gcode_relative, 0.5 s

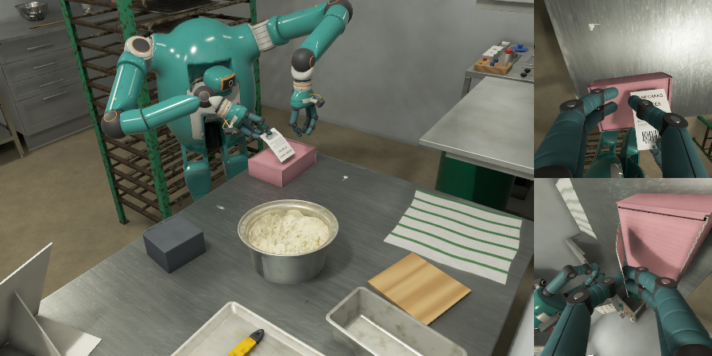R 408 119 151, 33 77 -54, -59 -27 -76, 0, tips 0 -6 145, 12 6 147, -12 10 146. L 462 228 162, 1 0 -100, 42 -91 1, 13, tips 0 16 145, 12 -15 147, -12 -15 146. Base. Camera 1676 -237 790, -82 23 -53, 29 96 -4

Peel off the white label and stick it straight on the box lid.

T1 G91 G1 X-9.9 Y13.7 Z-5.0 A0.0 B0.2 C0.2 S0.0
T1 M100 (index) 0.0 -1.0 -0.7
T2 G91 G1 X0.5 Y-37.8 Z-10.8 A0.0 B0.0 C0.0 S13.4
